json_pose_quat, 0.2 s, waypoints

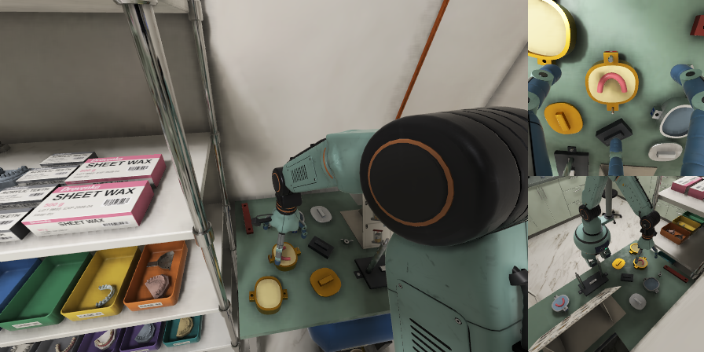R 442 73 104, 0 2 -100, 91 -41 0, 136, tips 0 -76 147, 66 38 147, -66 38 147. Base. Camera 58 196 663, 79 -13 -60, -16 -99 0
{"arm": {"position": [0.442, 0.073, 0.104], "rotation": [0.006, -0.838, -0.545, -0.006], "gripper": 0.136, "thumb": [0.000, -0.076, 0.147], "index": [0.066, 0.038, 0.147], "middle": [-0.066, 0.038, 0.147]}, "base": [0.000, 0.000, 0.000]}

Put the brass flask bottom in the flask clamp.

{"arm": {"position": [0.438, 0.056, 0.093], "rotation": [0.000, -0.834, -0.552, 0.000]}, "base": [0.000, 0.000, 0.001]}
